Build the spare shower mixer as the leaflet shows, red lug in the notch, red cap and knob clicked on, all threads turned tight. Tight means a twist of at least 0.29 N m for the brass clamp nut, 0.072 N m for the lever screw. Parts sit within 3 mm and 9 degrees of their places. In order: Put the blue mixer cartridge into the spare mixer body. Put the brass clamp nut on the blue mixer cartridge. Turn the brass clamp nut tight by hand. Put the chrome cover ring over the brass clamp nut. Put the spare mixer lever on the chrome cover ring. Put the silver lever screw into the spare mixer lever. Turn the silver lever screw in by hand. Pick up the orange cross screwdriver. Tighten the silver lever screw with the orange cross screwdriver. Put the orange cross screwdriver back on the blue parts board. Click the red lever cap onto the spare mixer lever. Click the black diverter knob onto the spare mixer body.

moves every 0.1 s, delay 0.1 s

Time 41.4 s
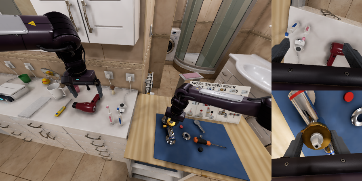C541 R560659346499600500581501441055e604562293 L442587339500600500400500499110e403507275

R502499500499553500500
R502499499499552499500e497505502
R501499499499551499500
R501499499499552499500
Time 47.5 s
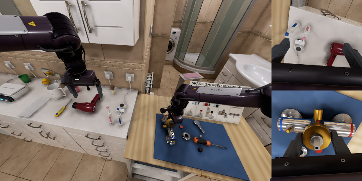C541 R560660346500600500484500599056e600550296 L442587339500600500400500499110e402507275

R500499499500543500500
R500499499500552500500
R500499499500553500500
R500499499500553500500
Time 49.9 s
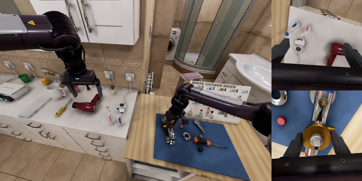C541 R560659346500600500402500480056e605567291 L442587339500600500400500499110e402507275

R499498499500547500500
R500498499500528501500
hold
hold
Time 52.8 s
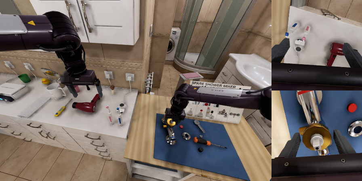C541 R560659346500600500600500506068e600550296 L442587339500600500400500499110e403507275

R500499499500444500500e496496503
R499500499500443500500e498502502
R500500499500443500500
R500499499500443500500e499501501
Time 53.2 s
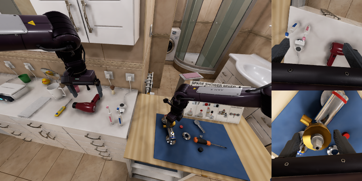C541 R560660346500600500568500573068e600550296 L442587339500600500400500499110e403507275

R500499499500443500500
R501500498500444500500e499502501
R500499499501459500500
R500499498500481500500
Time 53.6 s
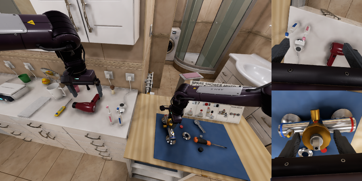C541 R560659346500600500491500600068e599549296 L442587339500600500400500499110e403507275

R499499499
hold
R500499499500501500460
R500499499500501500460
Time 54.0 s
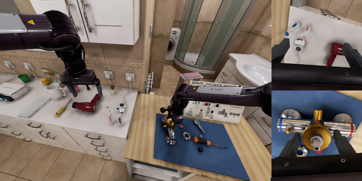C541 R560659346500600500482500598068e599549296 L442587339500600500400500499110e403507275

R500499499500500500460
hold
R500499499500500500460
R500499499501500500490
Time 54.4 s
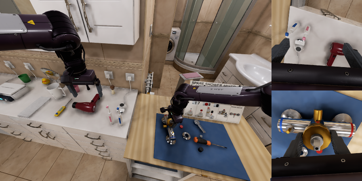C541 R560659346500600500482500598055e599549297 L442587339500600500400500499110e403507275

R500499499501501500490
R500499499500514500490
R500499499500535500500
R500499499500549500500
R500499499500552500500
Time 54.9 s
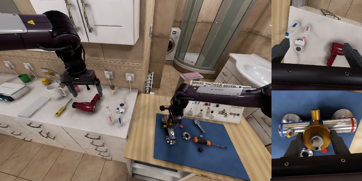C541 R560659346500600500508500600055e600550296 L442587339500600500400500499110e403507275

R500499499500552500500
R500499499500553500500
R500499499500553500500
R500499499500552500500e499507501
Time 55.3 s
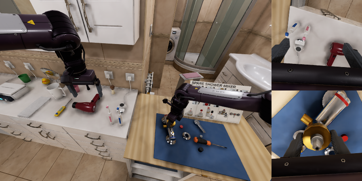C541 R560659346500600500577500563055e602556294 L442587339500600500400500499110e403507275

R500499499500552500500
R500499499500553500500
R500499499500553500500
R500499499500552500500
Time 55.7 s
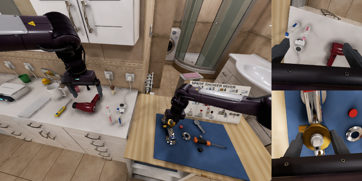C541 R560660346500600500599500488055e603560293 L442587339500600500400500499110e402507275

R500499499500552500500
R500499499500552500500
R499499499500553500500e497506502
R499499499500553500500
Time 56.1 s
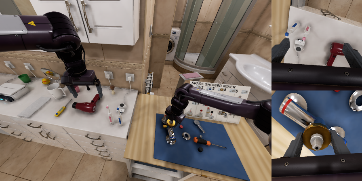C541 R560660346500600500552500415055e604565292 L442587339500600500400500499110e402507275

R499498499500552501500
R499498499500552501500
R499498499500552501500e498503501
R499498499500553501500e497499503
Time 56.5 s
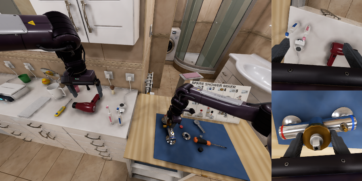C541 R560660346500600500485500401055e605568291 L442587339500600500400500499110e402507275

R499498499500553501500
R499498500500553501500e498499502
R499498500500552501500
R499498500500552501500e498500502
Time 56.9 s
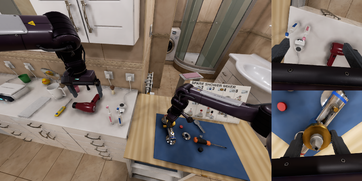C541 R560660346500600500418500443055e604567292 L442587339500600500400500499110e402507275

R500498500500552501500e498498502
R500498500500553501500
R500498500500539501500e498501502
R500498500500517500500
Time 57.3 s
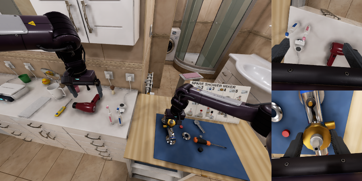C541 R560660346500600500402500519055e604568292 L442587339500600500400500499110e402507275

hold
hold
R500499499500500500500
hold
hold
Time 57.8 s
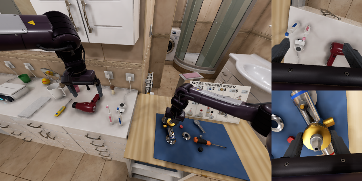C541 R560660346500600500406500534055e604567292 L442587339500600500400500499110e403507275

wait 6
R500499499500500500513
hold
hold
hold
hold
hold
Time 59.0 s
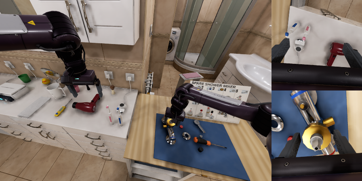C541 R560660346500600500406500534068e604567292 L442587339500600500400500499110e402507275

R500499498500493500500
R500499499501471501500
R500498500501452501500
R500499499500445500500
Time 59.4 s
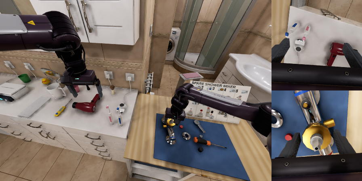C541 R560660346499600500401499515068e605567291 L442587339500600500400500499110e403507275

R499499499500444499500e494490507
R499499499501444500500
R500499499500444500500
R500499498500445499500
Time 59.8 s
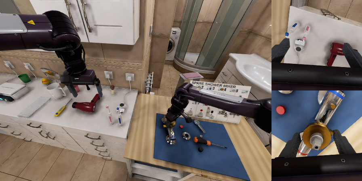C541 R560659346499600500424500435068e604563293 L442587339500600500400500499110e403507275

R500499498500445500500e494489506
R500499499500444500500
R500499499501444500500
R499500498501444500500
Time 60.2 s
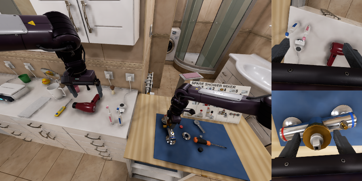C541 R560660346500600500499500400068e603559294 L442587339500600500400500499110e402507275

R500499499501444500500e494488504
R500499499500444500500
R500499499500444500500
R500500499500444500500
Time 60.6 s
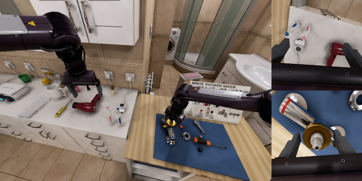C541 R560660346500600500575500434068e602554295 L442587339500600500400500499110e402507275

R500499499501445500500
R500499499501445500500
R500499499500444500500e494495504
R500499499500444500500e497502502
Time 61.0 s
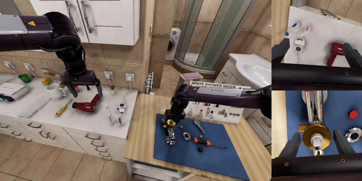C541 R560660346500600500599500513068e600550296 L442587339500600500400500499110e402507275

R500499499500444500500
R500499499500444500500e498503502
R500499499501451500500
R501500498500473500500
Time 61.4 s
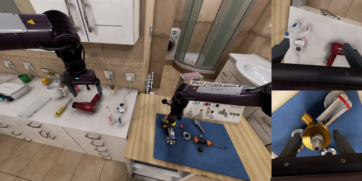C541 R560660346500600500547500588068e600550296 L442587339500600500400500499110e402507275

R499499499500492500500
hold
hold
R500499499500500500460
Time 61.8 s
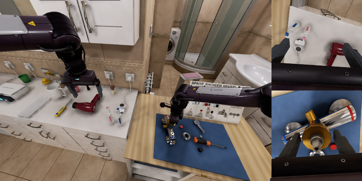C541 R560660346500600500533500594068e599550296 L442587339500600500400500499110e402507275

R501499499500500500460
R500499498500500500460
hold
R500499499
R500499499500501500460
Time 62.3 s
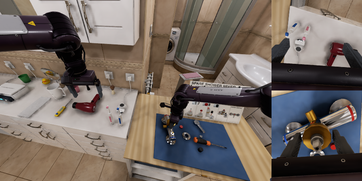C541 R560660346500600500533500594055e599550296 L442587339500600500400500499110e402507275

R500499499500500500490
R500499499500500500490
R500499499500507500490
R500499499500526500500
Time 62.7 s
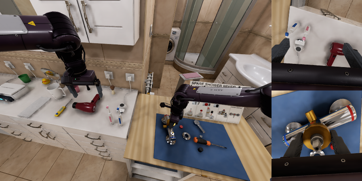C541 R560660346500600500535500594055e600550296 L442587339500600500400500499110e402507275

R500499499500544500500
R500499499500550500500
R500499499500551500500
R500499499500552500500e501509500
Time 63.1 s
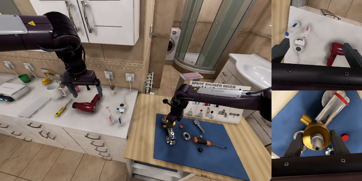C541 R560660346500600500579500562055e601554295 L442587339500600500400500499110e402507275

R500499499500552500500
R500499499500551500500
R500499499500551500500
R500499499500552500500
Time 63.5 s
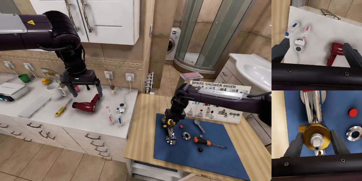C541 R560659346500600500599500488055e603557294 L442587339500600500400500499110e403507275

R500499499500552500500e499506500
R500499499500551500500
R500499499500551501500
R500499499500551501500
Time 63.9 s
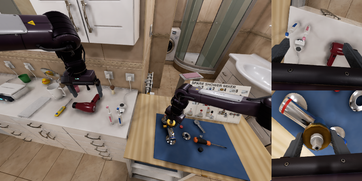C541 R560660346500600500561500421055e604561293 L442587339500600500400500499110e402507275

R499499499500552501500
R499499499500552501500
R499499499500551501500e498506501
R500499499500551501500
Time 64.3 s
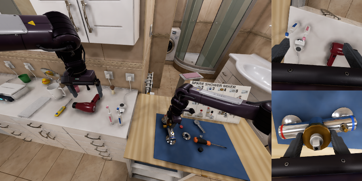C541 R560660346500600500487500401055e604566292 L442587339500600500400500499110e402507275

R500499499500545500500
R500499499500526500500
hold
hold
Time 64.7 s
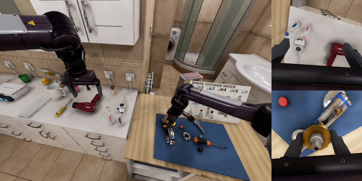C541 R560660346500600500432500427055e605568291 L442587339500600500400500499110e402507275

R500499499500505500500
R500499499500511500500
R500499499500513500500
R500499499500513500500
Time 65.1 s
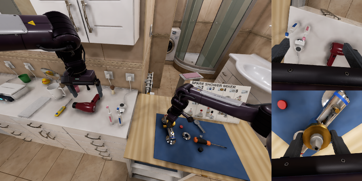C541 R560660346500600500426500433055e605568291 L442587339500600500400500499110e403507275

R500499499500513500500e498497502
R500499499500513501500e497491505
R500499500500513501500
R500499500500513500500
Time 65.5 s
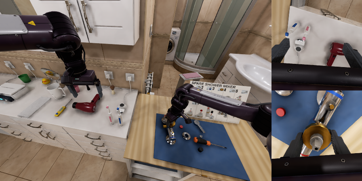C541 R560660346500600500414500449055e605567292 L442587339500600500400500499110e403507275

R500499500500513501500
R500498500500513501500
R500499499500513500500
R500499499500514500500
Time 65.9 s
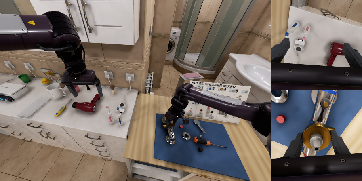C541 R560660346500600500406500467055e604567292 L442587339500600500400500499110e403507275

R500498500500514501500
R500498500500513501500
R500499499500509500500
hold
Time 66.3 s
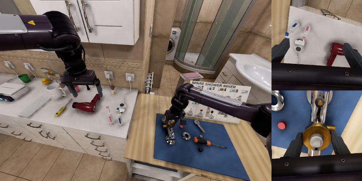C541 R560660346500600500401500486055e605568291 L442587339500600500400500499110e403507275

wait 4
R499498498
hold
hold
R499498498500501500521
hold
hold
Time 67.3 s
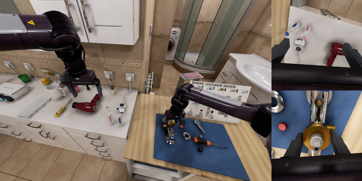C541 R560660346500600500401500487055e604568291 L442587339500600500400500499110e402507275

hold
R500499498
hold
R500492499e499493502
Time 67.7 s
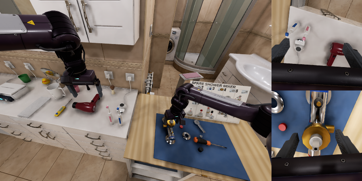C541 R560659346500600500401500488076e605568291 L442587339500600500400500499110e402507275

R500479499e501481502
R505470497501496500500e505478499
R512470493500487500500e509481494
R521483489500478500500
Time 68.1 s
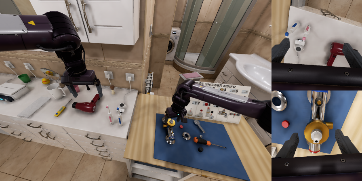C541 R561652345500600501401500485076e606562290 L442587339500600500400500499110e403507275

R529503486500471500500
R533522484500466500500
R535535484500464500500
R534540484500465500500
